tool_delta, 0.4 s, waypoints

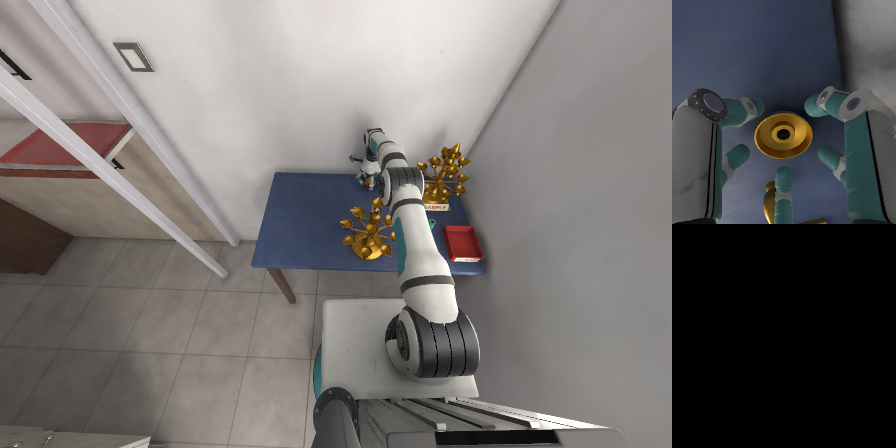R 174 817 797, 7 100 3, 96 -8 26, 71, tips 0 -43 147, 42 -14 146, 26 36 146, -26 35 146, -43 -14 146. Base. Camera 846, 0 84 55, 100 0 0

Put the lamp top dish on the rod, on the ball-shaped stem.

R500500506500501500486t500508500i495502500m496494500r504496500l506502500 B500500500
